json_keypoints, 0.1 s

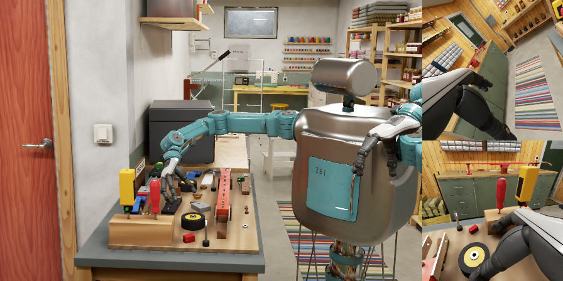R 507 -335 1000, -15 62 -77, 98 20 -3, 95, tips 15 -9 124, 24 100 126, 6 103 125. L 458 312 1217, 17 -5 -98, -95 25 -17, 96, tips 15 12 123, 21 -106 124, 4 -106 125. Base. Camera 1401 788 1495, -66 -72 -21, -74 67 1
{"right": {"points": [524.9, -408.9, 1092.1, 450.4, -346.4, 1001.2, 563.3, -322.8, 998.1], "thumb": [15.2, -8.6, 124.1], "index": [23.7, 100.3, 126.1], "middle": [6.1, 103.2, 124.9]}, "left": {"points": [437.9, 317.5, 1335.7, 402.7, 326.3, 1207.4, 513.2, 297.5, 1227.5], "thumb": [15.2, 12.0, 123.1], "index": [21.2, -105.7, 124.2], "middle": [4.1, -106.2, 125.3]}, "base": [0.0, 0.0, 0.000]}

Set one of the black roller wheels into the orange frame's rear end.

{"right": {"points": [533.3, -423.3, 1051.9, 455.5, -352.2, 970.4, 568.0, -324.2, 969.8], "thumb": [15.3, -8.9, 124.4], "index": [23.9, 102.4, 125.8], "middle": [6.1, 103.2, 124.8]}, "left": {"points": [438.0, 317.4, 1335.6, 402.7, 326.3, 1207.4, 513.3, 297.4, 1227.5]}, "base": [0.1, 0.1, 0.000]}
